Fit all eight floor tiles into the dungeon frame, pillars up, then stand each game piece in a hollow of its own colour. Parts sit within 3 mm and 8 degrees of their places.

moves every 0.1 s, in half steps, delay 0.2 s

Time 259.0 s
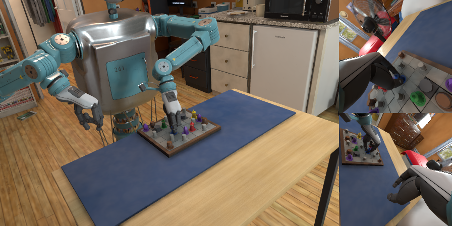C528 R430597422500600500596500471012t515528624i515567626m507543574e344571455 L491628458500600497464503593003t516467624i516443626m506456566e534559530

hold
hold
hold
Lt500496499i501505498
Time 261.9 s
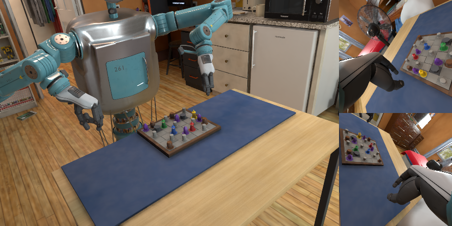C528 R430597422500600500596500471012t515528624i515567626m507543574e344571455 L528605490500600498486502599012t516473624i515434626m506457574e558545579

L587476573503516500500
L573480562503514500500
L556484549503510500500
L533490529501506498500
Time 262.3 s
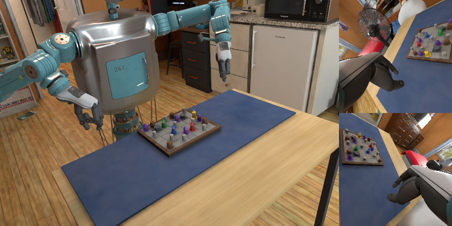C528 R430597422500600500596500471012t515528624i515567626m507543574e344571455 L547600506500600499497501600012t516473624i515434626m506457574e557549602

L517496514
L506498505
hold
hold
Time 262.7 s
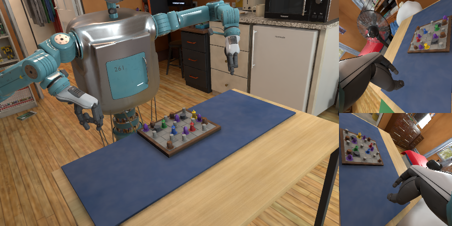C528 R430597422500600500596500471012t515528624i515567626m507543574e344571455 L555597513500600500502500600012t516473624i515434626m506457574e555551609

hold
hold
hold
hold
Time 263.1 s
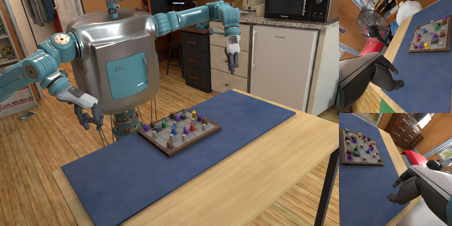C528 R430597422500600500596500471012t515528624i515567626m507543574e344571455 L556597514500600500502500600012t516473624i515434626m506457574e555551609

hold
hold
hold
hold
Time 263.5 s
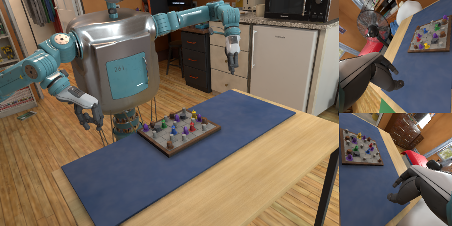C528 R430597422500600500596500471012t515528624i515567626m507543574e344571455 L556597513500600500502500600012t516473624i515434626m506457574e555551609

done
